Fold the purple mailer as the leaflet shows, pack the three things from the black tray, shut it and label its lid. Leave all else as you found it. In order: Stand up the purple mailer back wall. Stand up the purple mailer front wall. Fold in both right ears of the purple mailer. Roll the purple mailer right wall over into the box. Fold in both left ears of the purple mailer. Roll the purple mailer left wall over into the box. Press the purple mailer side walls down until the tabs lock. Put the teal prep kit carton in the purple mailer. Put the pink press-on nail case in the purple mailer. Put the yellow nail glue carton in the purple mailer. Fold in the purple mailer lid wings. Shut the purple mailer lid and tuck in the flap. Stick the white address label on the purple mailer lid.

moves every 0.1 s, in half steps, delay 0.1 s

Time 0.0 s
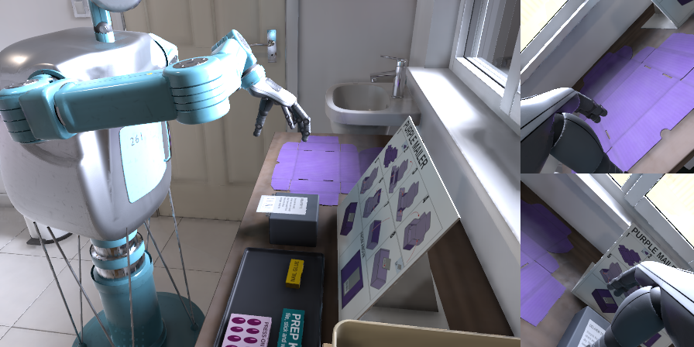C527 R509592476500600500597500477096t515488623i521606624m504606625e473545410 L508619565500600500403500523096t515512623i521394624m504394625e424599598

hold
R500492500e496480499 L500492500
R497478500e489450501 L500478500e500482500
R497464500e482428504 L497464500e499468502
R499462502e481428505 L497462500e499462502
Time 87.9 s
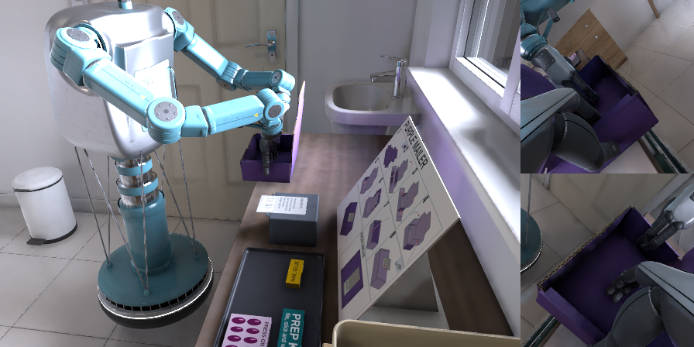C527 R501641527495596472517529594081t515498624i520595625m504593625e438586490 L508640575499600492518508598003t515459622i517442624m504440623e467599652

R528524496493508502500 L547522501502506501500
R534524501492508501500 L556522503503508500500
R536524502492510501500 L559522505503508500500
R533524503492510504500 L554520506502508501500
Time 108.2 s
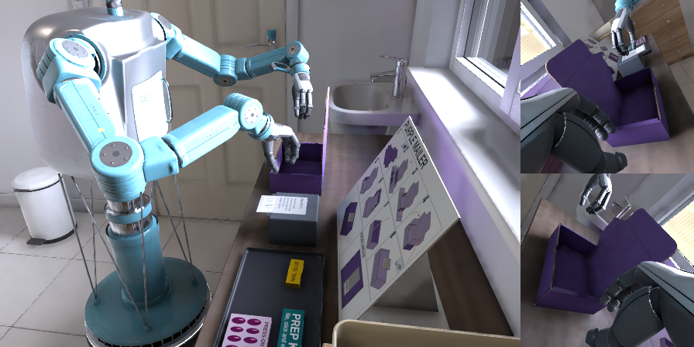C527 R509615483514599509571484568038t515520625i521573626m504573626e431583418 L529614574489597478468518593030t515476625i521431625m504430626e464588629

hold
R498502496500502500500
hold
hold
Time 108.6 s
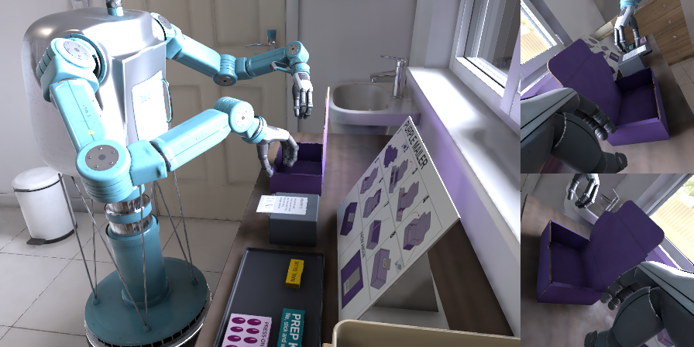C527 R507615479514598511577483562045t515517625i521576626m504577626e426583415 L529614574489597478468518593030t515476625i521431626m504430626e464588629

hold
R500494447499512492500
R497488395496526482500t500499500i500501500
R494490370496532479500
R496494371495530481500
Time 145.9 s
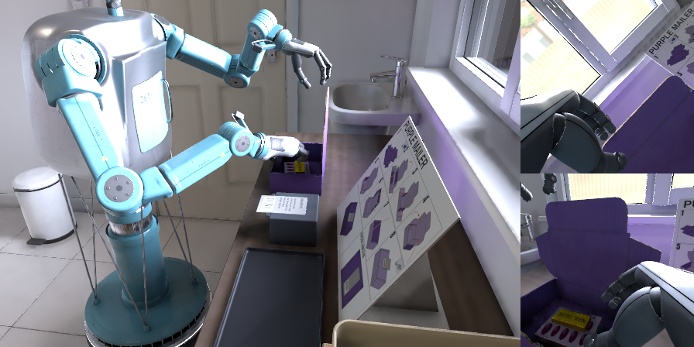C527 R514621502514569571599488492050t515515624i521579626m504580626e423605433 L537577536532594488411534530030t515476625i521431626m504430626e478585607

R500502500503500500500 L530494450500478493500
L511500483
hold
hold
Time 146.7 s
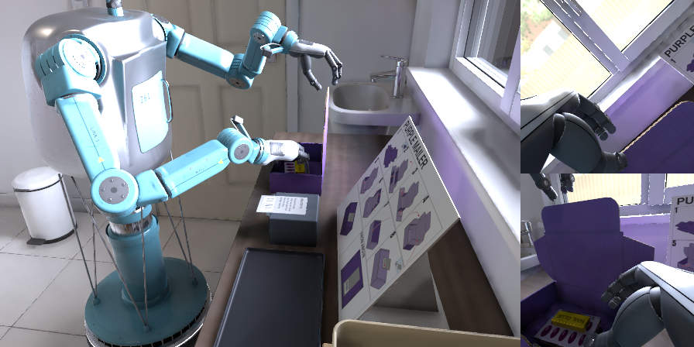C527 R514621501514567573599488492050t515515624i521579626m504580626e420605432 L543576528537593493409537518030t515476625i521431626m504430626e481581593

R498530499 L498546499t500497500i500503500m500503500
R500526500 L498542499t500496500i500505500m500505500
R500522500 L500530500m500505500
R500518500 Lt500497499i500503499m500502499
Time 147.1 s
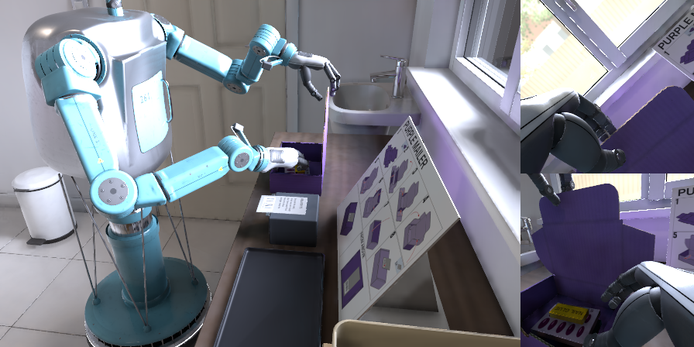C527 R514626501514567573599488492050t515515624i521579626m504580625e419606433 L542584527538592493410539518021t515471624i521436625m504435626e479586594

R500512500 Lt501488497i500508498m500504499
L500500500t500499500i500501500m500501500
Lt500494498i500504499m500503499
Lt500493498i500506499m500504499
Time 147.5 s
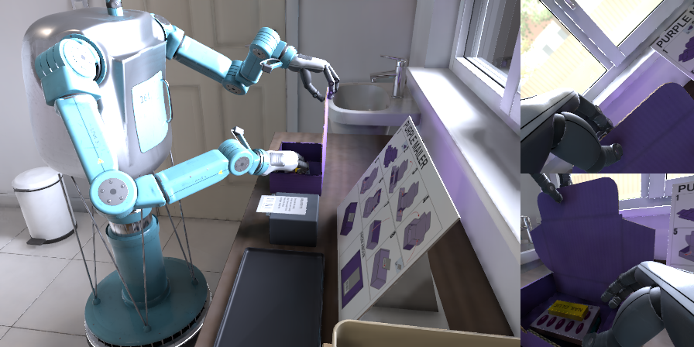C527 R514628501514567573599488492050t516515624i521579626m504580625e419606433 L542585527538592493410539518010t516465623i521441624m504438625e478587594

Lt501485495i499510497m500506498
Rt498499500 Lt502485495i499510496m500506498
Lt502487495i499510496m500505499
Lt502487495i500511496m500504499
Rt497499500m500499500 Lm500504499
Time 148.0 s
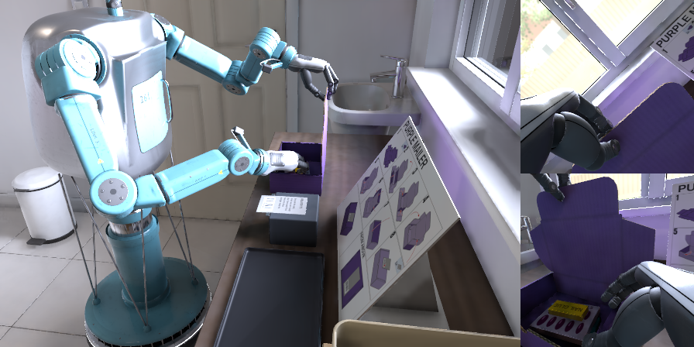C527 R514628501514567573599488492050t516515624i521579626m504580625e419606433 L542586527538592493409538518000t516458621i521445624m504444624e478587594

Li499512495m500505498
Lt501486494
Li499513495m500505498
Rt496499500 L500500500498500496500
L503502500495500484500
L504504501495500471500
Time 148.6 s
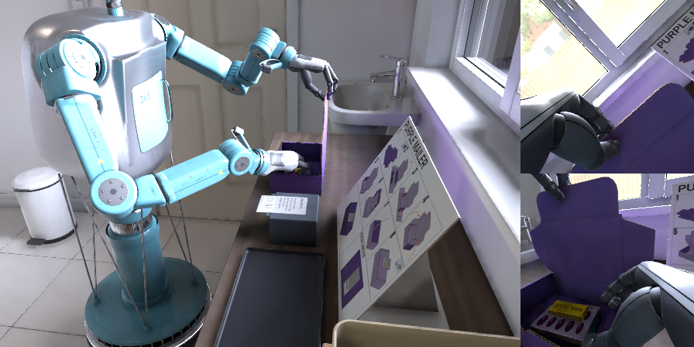C527 R514628501514567573599488492050t516514625i521579626m504579625e419606433 L543585527540591492410541518000t515458622i521446624m504444624e478587595

Rm499500500 L502506501494500462500t502485494m501506498
L499506502493500460500
L494508501492500461500
Rt496499499m500500499 L492510501494500462500e468532526
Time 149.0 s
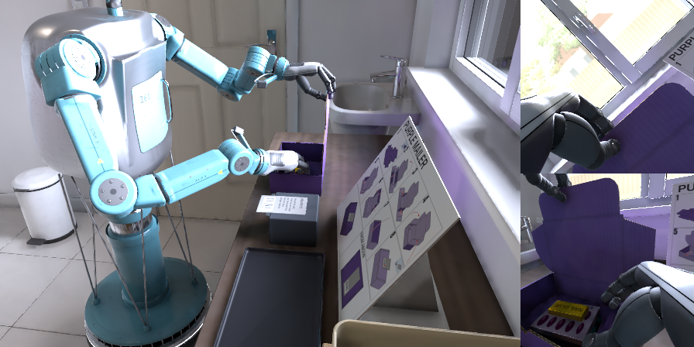C527 R514628501514567573599488492050t516515625i521579626m504579625e419606433 L543586527563577488424564515000t516458622i521445625m505444625e473594600

L489512501494500462500e466532524
L488514503492500461500e461534521
R500504497 L485518503492500461500e458536518
L482522504493500460500i499516493e459534514
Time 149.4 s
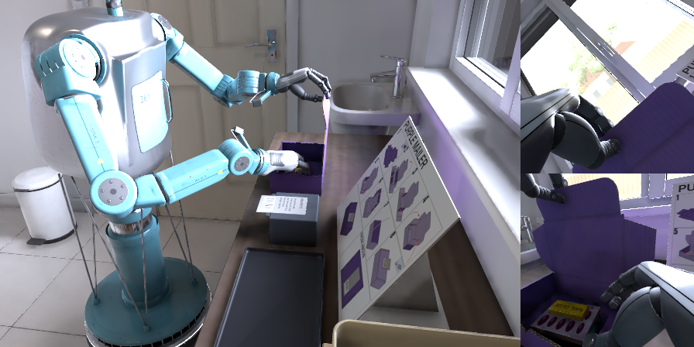C527 R514628501514567573599488492050t515515624i521579626m504579625e419606433 L541587528581556484445583511000t516457622i521444625m505443625e466601604

Rm500500501 L481530505493500460500e459532511
L479536504492500461500e461528508
Rt496498501 L482542504494500462500t501488495i497516493m500508496
L486550502496500466500
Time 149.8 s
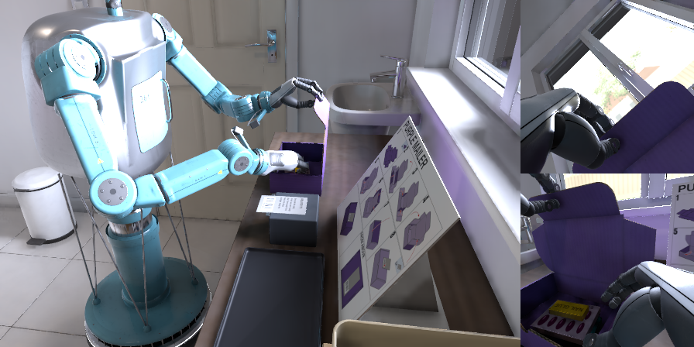C527 R513628501514567573599488492049t515515624i521579626m504580625e419607433 L537590529594530482471595505000t517456621i524444625m505443625e457607607

L492560501496500469500
Rt495497500 L494562501495500474500
L497542500498502483500
L500518500500500497500
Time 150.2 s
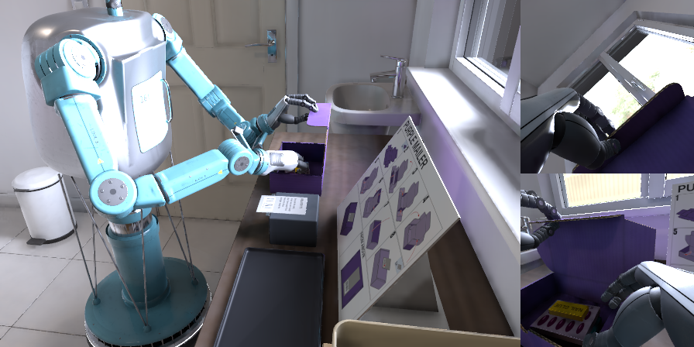C527 R514628501514567573599488492049t515515625i521579626m504579625e419607433 L534599529598508481492600501000t516458622i522445625m505444624e454610605

L500492500505498524500
Rt495497499 L499476502509498547500t501485494i498514494m500506497
L502466501510500556500e495498516
L506462502510500556500e518488503
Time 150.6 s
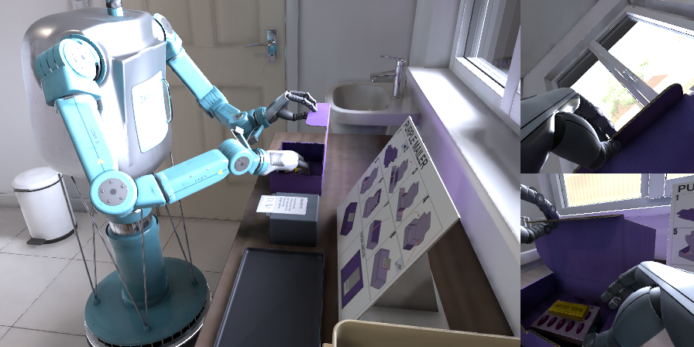C527 R514628501514567573599488492050t515515625i521579626m504579625e419607433 L534596529594528482473596505000t516459623i521446624m505445624e452611606

L513462500512500557500e540476490
Rt495497500 L514466498511500554500t501488495i500509496m500504498e552468482
L508478499508502536500t500496499i500503499m500501500e537476485
Rt495497500 Lt500501500i500499500m500499500e515490494
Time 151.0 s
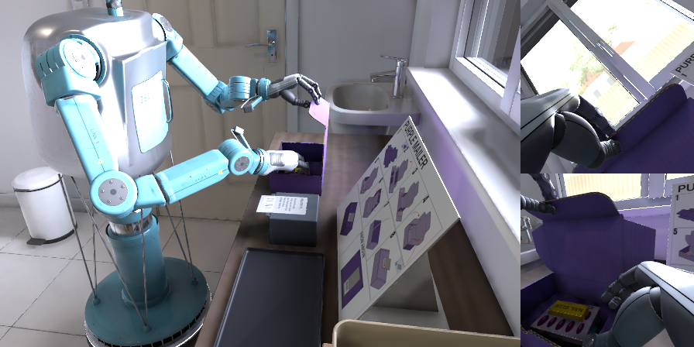C527 R514628501514567573599488492050t515514624i521579626m504579625e419607433 L535590529577562485439579512000t516459623i521446624m505445624e459607605

L500500500t500502500i499499500m500499500
Lt500502500i500498500m500498500
Lt500502500i500498500m500497500
Lt500506500i500494500m500494500
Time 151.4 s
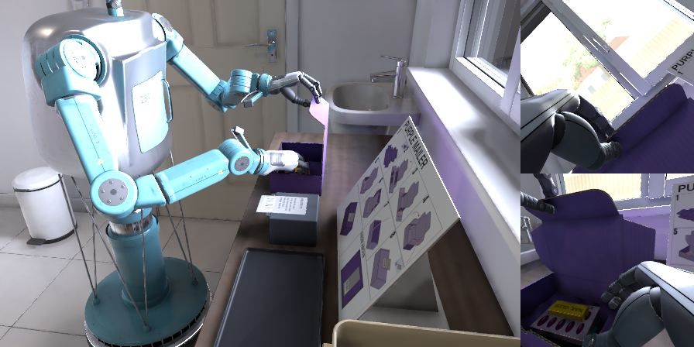C527 R514628501514567573599488492050t515514624i521579626m504579625e419607433 L535590529575564485437577513003t516461623i521443625m505443624e461605604

Lt500508501i500493501m500493501
Lt500508501
Li500496500
Lt500503501i500498500m500498500
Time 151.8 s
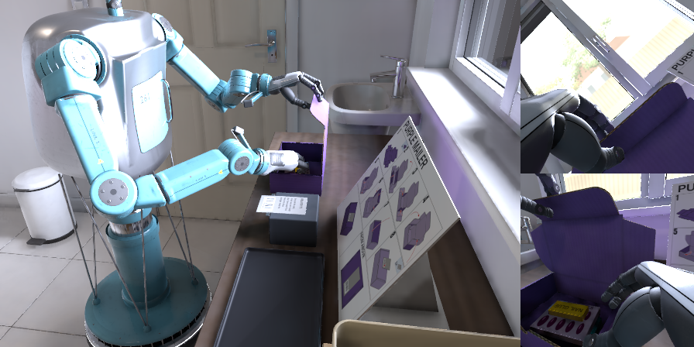C527 R514628501514567573599488492050t515514624i521579626m504579625e419607433 L535590529575564485437577513018t515469624i521437625m505436625e461605604

hold
hold
R500490497 L474480505t500501500i500499500
R500476497 L450464510t500502500i500498500m499499500
R498468493503506500500t497499500 L453468515494500505500
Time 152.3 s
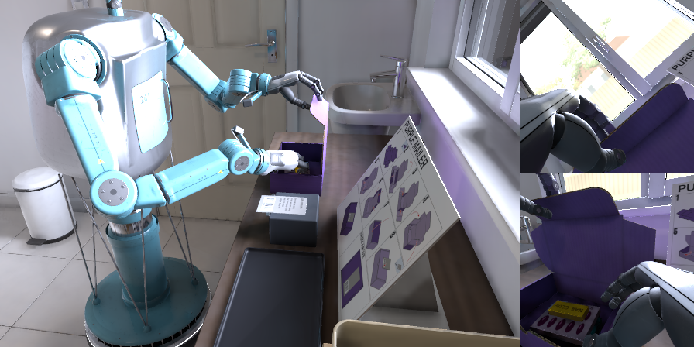C527 R514627501514567573599488492051t513513624i521579626m504579625e419607433 L533588529575564485437577513022t515471624i521435625m505435625e460606604

R498470486507512500500t503503500i500497500m500497500 L472486524486502512500t500503500i500498500m500497500
R498476466512518501500t504504500m500499500 L496504555474504521500t500502500m500498500e482496557
R497476445513522500500t504510499i500494499m500497499 L512516590464504528500t500503500i500498500m500497500e469486593
R498478430514522501500t502504500i500497500m500496500 L520524616458506531500e454476619
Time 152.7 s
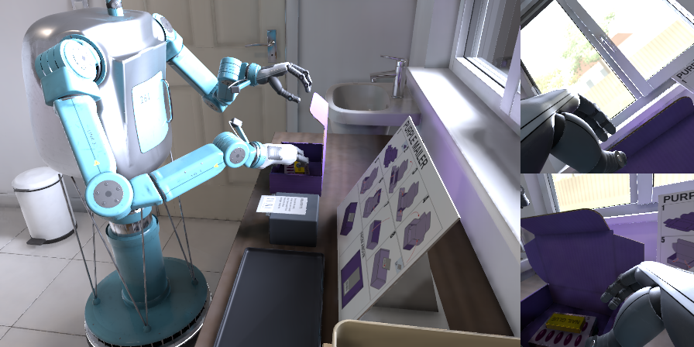C527 R514621497520564575598489483048t513514624i521577626m504578625e416607432 L527585535569568476431572506027t515474624i521432625m504432625e458606610

R500478427514522501500t501504500i500496500m500495500 L523528621458506531500t500501500e444464626
R505480434514524501500t500499500i501500500m500499500 L529532610458506531500
R511478446514524501500t501506499i500496499m500499499 L533534596457506533500
R522478461513520503500t500501500i500498500m500498500 L544538584456506534500
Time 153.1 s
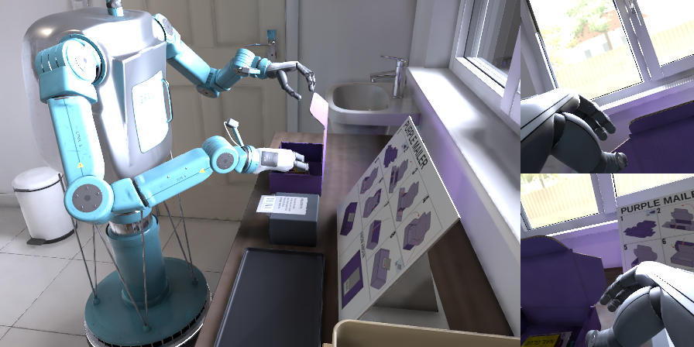C527 R514616483532556576594492466039t515519624i521573625m504574625e409607428 L531591558551572452416553490030t515476624i521431625m504430625e447599635

R531478473512516501500t500503500i500497500m500496500 L555540573456506534500
R543478480510516500500t500503500m500499500 L561542552456506534500
R551478479509516502500t501510499i500494499m500498500 L561544532456506534500
R560476481509514502500t500502500i500499500m500498500 L563546513456506534500
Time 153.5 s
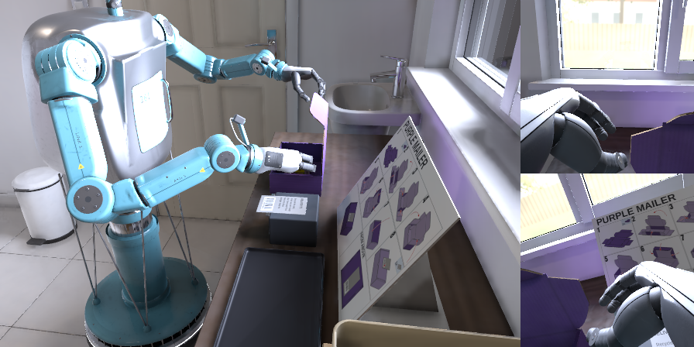C527 R521611476542549576588497453033t515523624i521570625m504571625e411608431 L541599572531563428405526482030t515476624i521431625m504430625e446589645

R561478483507514500500t500504500i500496500m500497500 L563544503458504531500
R540486490504510501500t499496501i500502501m500499500 L540526498474502518500
L512510497490500507500
L498500499499500502500
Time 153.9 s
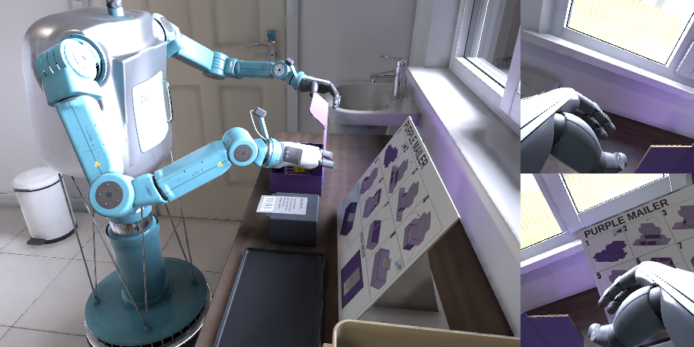C527 R532606472548546575584500445026t515527624i521567625m504569625e420607436 L552606574517546413402501482030t515476624i521431625m504430625e454586641

Rt500499500 L498500499
hold
Re500496493
R500498500e501482473
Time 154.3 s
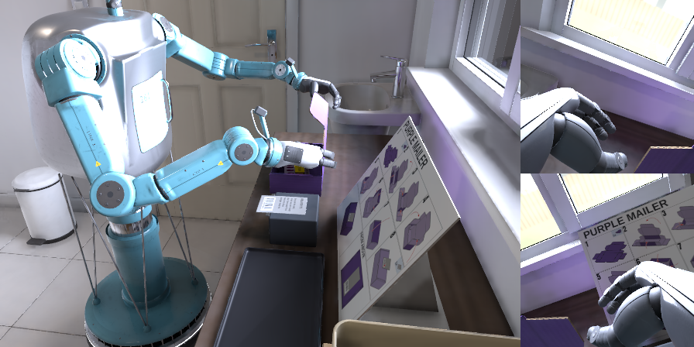C527 R532606472549546574584500445030t515524624i521569626m504569625e420608436 L552606574516545412402500482030t515476624i521431625m504430625e454587641

Re502468454
Re505460448
R500502500e506458452
Re507456455
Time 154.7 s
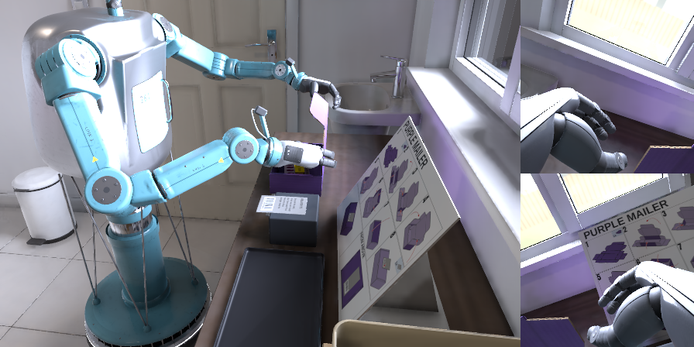C527 R532606472549546574584500445030t515524624i521569626m504569625e421602428 L552606573516545412402500482030t515476624i521431625m504430625e454587641

Re508456460
Re505468474
hold
hold
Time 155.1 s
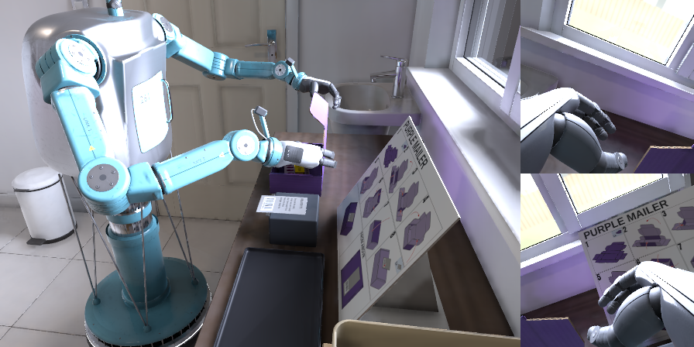C527 R532606472549546574583500445030t515524624i521569626m504569625e422594420 L552606573516545412402500482030t515476624i521431625m504430625e454587641

R500500500
hold
R500500503t500501500i500499499m500499500 L500500497t500499500i500501500m500502500
R506500525500502500500t500503499i500497499 L492500474500496500500t500496499i500502500m500501500e496514492
R512500550500506500500t500501500i500498500 L483500449500490500500t500498500i500501500
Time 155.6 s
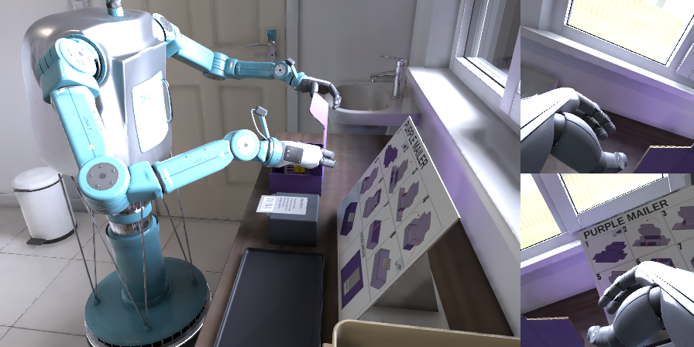C527 R532606473549546574583500445029t515525624i521568625m504569625e422593420 L552606573517546413402500481029t515475624i521431625m504431625e454587641

R511500554500506500500t500502500i500500501 L483500444500490500500t500498500i500501500
R509500547t501508498i500496499m500498499 L488500450500492500500t501492499i500505499m500503500
R506500538500502500500t500502500i500497500m500496500 L493500460t500497500i500504500m500504500
R505500529t500502501i500496500 L494500468t500497500i500504500m500505500
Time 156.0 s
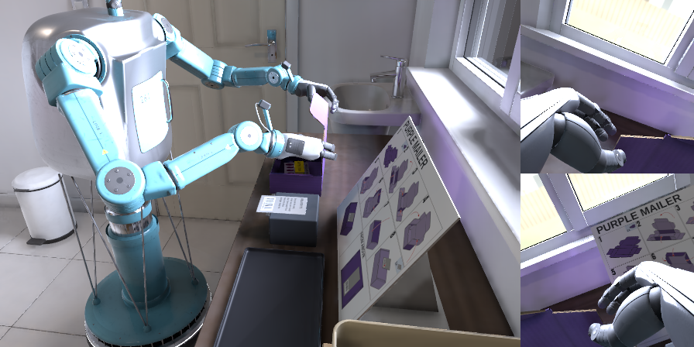C527 R535606484551546573582500443021t516530623i521565625m504567624e426599429 L549606562522546414403500475021t516470624i521435625m504433625e453593636

R504500518m500497501 L496500482t500501500i500499500m501500500
Rt500499500i500499500m500501500 Lt500491498i500505499m500503499
Rt500508497i500494498m500497499 Lt500501500i501500500m500501500
Rt500502500i500499500m500499500 Lt500494498i500505499m500503499
